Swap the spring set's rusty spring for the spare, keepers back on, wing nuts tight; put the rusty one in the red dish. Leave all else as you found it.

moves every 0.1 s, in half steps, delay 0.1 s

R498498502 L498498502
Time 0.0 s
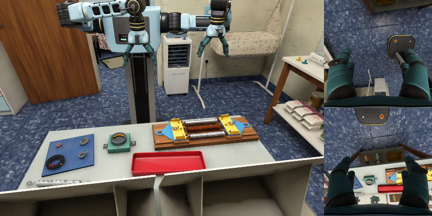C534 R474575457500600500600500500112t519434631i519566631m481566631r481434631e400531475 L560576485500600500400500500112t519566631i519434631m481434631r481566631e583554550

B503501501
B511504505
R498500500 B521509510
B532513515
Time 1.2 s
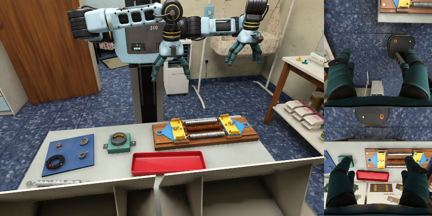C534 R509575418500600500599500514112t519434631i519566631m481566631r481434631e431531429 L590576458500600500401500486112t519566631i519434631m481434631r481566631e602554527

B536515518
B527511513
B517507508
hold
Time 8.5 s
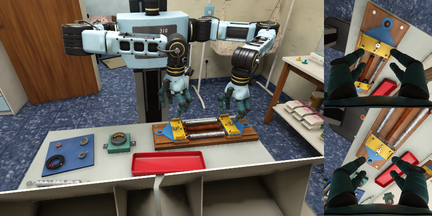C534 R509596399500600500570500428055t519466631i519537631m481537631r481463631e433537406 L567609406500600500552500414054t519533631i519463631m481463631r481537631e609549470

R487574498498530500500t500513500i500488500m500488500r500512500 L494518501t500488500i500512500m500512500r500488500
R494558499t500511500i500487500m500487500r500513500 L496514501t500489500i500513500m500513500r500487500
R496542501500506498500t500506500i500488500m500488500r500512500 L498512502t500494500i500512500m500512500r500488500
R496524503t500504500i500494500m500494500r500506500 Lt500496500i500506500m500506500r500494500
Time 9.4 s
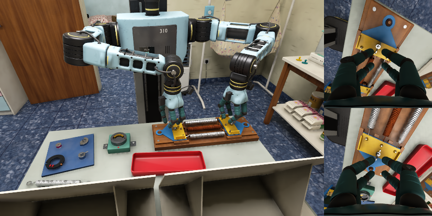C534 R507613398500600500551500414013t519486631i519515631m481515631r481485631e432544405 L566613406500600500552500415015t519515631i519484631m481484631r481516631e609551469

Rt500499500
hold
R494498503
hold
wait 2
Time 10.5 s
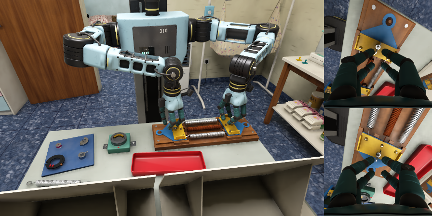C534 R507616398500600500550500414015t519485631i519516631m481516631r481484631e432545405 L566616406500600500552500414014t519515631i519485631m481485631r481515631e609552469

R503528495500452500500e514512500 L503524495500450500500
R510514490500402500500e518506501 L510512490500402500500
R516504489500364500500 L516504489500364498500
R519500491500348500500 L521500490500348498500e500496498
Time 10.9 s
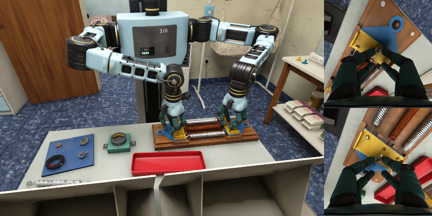C534 R508620397500600500575500433015t519485631i519516631m481516631r481484631e434548405 L567620404500600500576500435014t519515631i519485631m481485631r481515631e609553468

R521498494500344500500 L521498494500344498500
R522498500500342498500 L522498500500342500500
R521498506500340498500i500499499e525508502 L521498506500342500500
R520498511500340498500e523504502 L520498511500342500500
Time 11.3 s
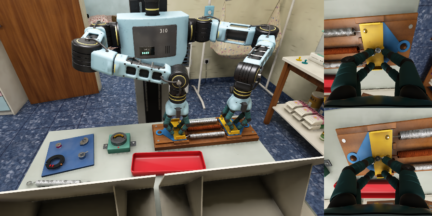C534 R512620396500600500599500515015t519485631i519516632m481516631r481484631e437549405 L571621404500600500599500517015t518515631i519484631m481485631r481515631e609553468

R519498517500340500500e519502503 L517498515500342498500
R514498520500342500500e514506502 L516498520500340498500
R510498523500342500500i500498500e509506503 L510498523500340498500t500499499
R504500526500342500500e504502501 L504498526500340500500i500501500
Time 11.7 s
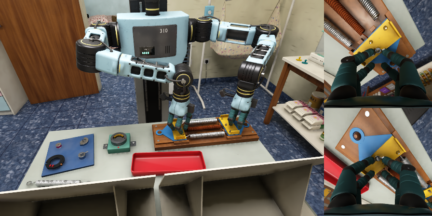C534 R515620398500600500559500581016t519484631i519516631m481516631r481484631e440550406 L574620405500600501558499581015t518516631i519485631m481485631r481515631e610553471

R498500527500340500500t500501500 L498498527500342500500
R495498527500340500500i500498499 L494498525500342500500
R488498524500342500500i500498499e490500500 L488498524500342500500
R485500521500350498500e487500498 L483498521500348500500
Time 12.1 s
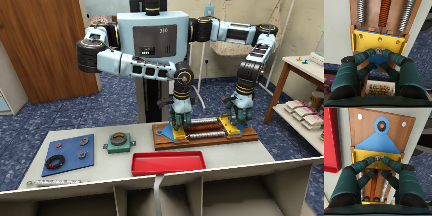C534 R515620402500600500463500593015t519484631i519515631m481516631r481484631e441550406 L575620410500600501462499593015t518516631i519485631m481485631r481515631e611554475

R486500515500392500500e489498498 L486498515500390500500t501498500
R491500510500438500500e496500501 L491498508500438500500i500501499
hold
L498500502
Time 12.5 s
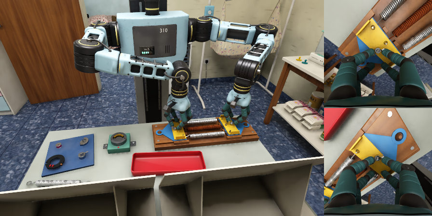C534 R514620405500600500418500557015t519485631i519515631m481516631r481484631e439550406 L573620412500600501417499556014t519515631i519485631m481485631r481515631e612554477

hold
Li500501500
R502496498500528500500t499502500 L502496498500526500500
R507494493500574500500t499502499 L507494493498572500500e499494496
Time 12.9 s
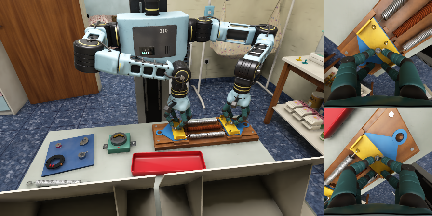C534 R514620405500600500417500556014t519485631i519515631m481516631r481484631e439550406 L573621412499600501417499555014t519515631i519485631m481485631r481515631e612554477

R510490486500618500500 L510490486498618500500e499492494
R509488482500644500500i500500501 L509488482498644500500e495488485
R506484479500654498500t500499501i500501501 L506484479500654498500t499501500i500499500
R500484478500656498500e506488501 L502484477500658498500
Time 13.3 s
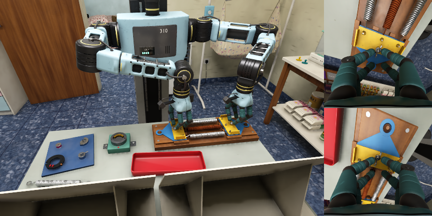C534 R516619402500600500467500594012t518487630i519514631m481516631r481484631e440550406 L575619410499600500465500594012t519514631i519486631m481485631r481515631e612553476

R496486476500658498500i500501500 L496484476500658500500
R490488477500658500500t501499500 L490488477500660500500
R484492480500660500500 L484492480500658500500e492496477
R481496483500658500500 L481496485500660500500e489496473
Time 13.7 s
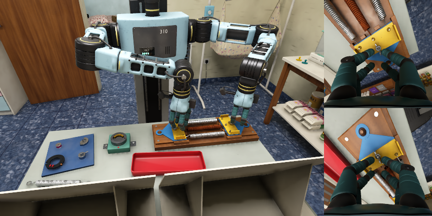C534 R515617398500600500552500585014t518485631i519515631m481516631r481484631e440548406 L574617406500600500551500586014t518515631i519485631m481485631r481515631e611553473

R478498488500658500500 L478498488500658500500e490496475
R474498492500658500500 L475498494500658500500e493496481
R473500498500658500500 L473500498498658500500e493498485
R472502505500658500500 L472502505498658500500e494500487
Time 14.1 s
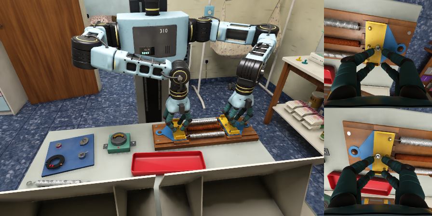C534 R512617396500600500599500512015t519485631i519515631m481516631r481484631e438547405 L571617404500600501599500514014t518515631i519485631m481485631r481515631e609553469

R473508511500658500500 L473508509498660500500e497502492
R476518514500660500500 L476516514500660498500e497502492
R484520511500606500500 L484518511500606500500e497506494
R496516501500510500500 L496516503500510500500e497506494
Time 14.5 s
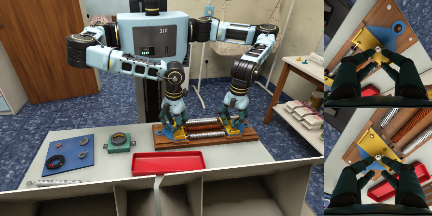C534 R508618397500600500572500431015t519485631i519515631m481516631r481484631e434546405 L567619405500600500573500431014t518515631i519485631m481485631r481515631e609552468

R509510492500420500500 L509508494500420500500
R517504491500368500500e520512501 L519504491500366500500
R521502492500348500500e525506502 L521500492500348500500
R522500498500344500500 L524498498500342498500
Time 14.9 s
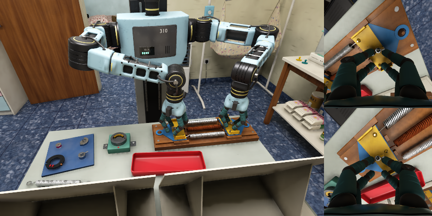C534 R509620396500600500592500461015t519484631i519516631m481516631r481484631e435548405 L569620404500600500593500463015t518515631i519484631m481485631r481515631e609553468

R523500502500342500500t499501500 L523498504500342498500t501500500i500501500
R522500508500342500500i500499500 L522500508500342498500
R521500515500342498500e519506503 L518500513500342500500e507500517
R517498517500342498500e514504502 L517500517500342500500i500502500e507498517
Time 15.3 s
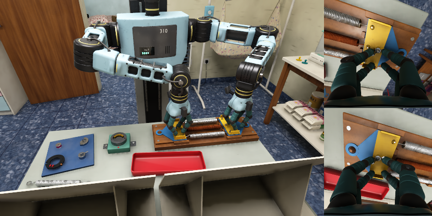C534 R513620396500600500588500547015t518485631i519516631m481516631r481484631e439549406 L573620404500600500587499549015t519515631i519484631m481485631r481515631e609554470

R512498522500342498500e513500502 L512498522500342500500e507496519
R508500525500340500500t500501499e508504501 L508498525500342500500e507498519
R502500526500340500500e506500501 L502498526500342500500
R496500527500342500500i500499499 L496498527500342500500
